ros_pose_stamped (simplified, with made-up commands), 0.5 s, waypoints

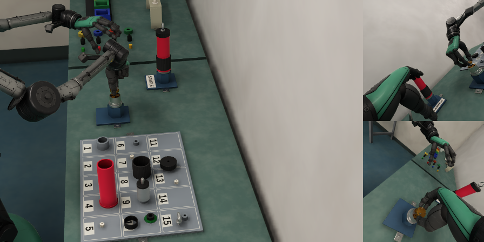R 545 -54 105, -1 0 -100, 40 92 0, 22, tips 15 27 124, 24 63 125, 6 65 125, -10 43 56, -22 41 51. L 620 166 154, 39 -60 -70, -39 59 -71, 96, tips 15 12 123, 21 -106 124, 4 -106 125, -12 -107 122, -28 -104 102. Base. Camera -124 -1665 1184, 41 71 -58, 86 -50 0
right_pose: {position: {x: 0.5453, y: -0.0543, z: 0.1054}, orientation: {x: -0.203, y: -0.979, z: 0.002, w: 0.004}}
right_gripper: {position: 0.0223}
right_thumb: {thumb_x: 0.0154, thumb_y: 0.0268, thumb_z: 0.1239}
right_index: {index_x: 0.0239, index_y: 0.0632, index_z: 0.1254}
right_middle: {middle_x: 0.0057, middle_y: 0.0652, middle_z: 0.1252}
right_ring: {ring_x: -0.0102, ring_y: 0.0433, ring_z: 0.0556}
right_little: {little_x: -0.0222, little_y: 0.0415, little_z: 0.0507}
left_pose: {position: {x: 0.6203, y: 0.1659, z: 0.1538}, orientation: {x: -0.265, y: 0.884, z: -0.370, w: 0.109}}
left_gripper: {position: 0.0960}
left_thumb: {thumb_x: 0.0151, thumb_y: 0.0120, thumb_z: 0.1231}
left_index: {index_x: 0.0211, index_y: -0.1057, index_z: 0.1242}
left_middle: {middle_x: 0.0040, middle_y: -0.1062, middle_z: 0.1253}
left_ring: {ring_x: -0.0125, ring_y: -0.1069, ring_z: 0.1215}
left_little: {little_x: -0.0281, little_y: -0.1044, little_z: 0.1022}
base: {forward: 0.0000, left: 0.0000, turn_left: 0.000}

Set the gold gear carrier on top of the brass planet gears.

right_pose: {position: {x: 0.5448, y: -0.0555, z: 0.1028}, orientation: {x: -0.203, y: -0.979, z: 0.000, w: 0.002}}
right_gripper: {position: 0.0075}
right_thumb: {thumb_x: 0.0168, thumb_y: 0.0378, thumb_z: 0.1210}
right_index: {index_x: 0.0228, index_y: 0.0574, index_z: 0.1237}
right_middle: {middle_x: 0.0064, middle_y: 0.0612, middle_z: 0.1231}
right_ring: {ring_x: -0.0105, ring_y: 0.0427, ring_z: 0.0558}
right_little: {little_x: -0.0218, little_y: 0.0415, little_z: 0.0506}
left_pose: {position: {x: 0.6201, y: 0.1655, z: 0.1542}, orientation: {x: -0.265, y: 0.884, z: -0.370, w: 0.109}}
base: {forward: 0.0000, left: 0.0001, turn_left: 0.000}
